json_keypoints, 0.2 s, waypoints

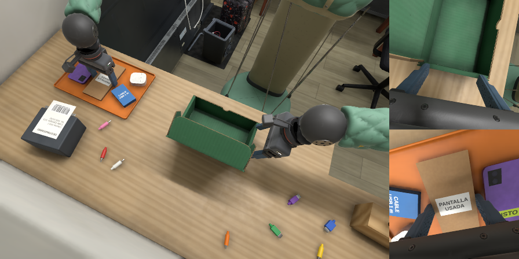R 742 -507 18, 0 0 -100, 11 -99 0, 76. L 696 60 83, 5 -43 -90, -99 -13 0, 90. Base. Camera 1015 1 677, -38 -17 -91, -52 85 6
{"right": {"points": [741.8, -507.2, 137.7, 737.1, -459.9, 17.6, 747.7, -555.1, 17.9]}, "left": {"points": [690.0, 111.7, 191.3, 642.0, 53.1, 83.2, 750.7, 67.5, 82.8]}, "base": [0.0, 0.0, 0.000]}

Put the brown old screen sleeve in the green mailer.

{"right": {"points": [742.3, -507.5, 141.3, 737.7, -464.8, 21.2, 747.2, -550.5, 21.4]}, "left": {"points": [689.0, 110.5, 184.9, 640.3, 53.3, 76.4, 749.2, 67.7, 75.6]}}
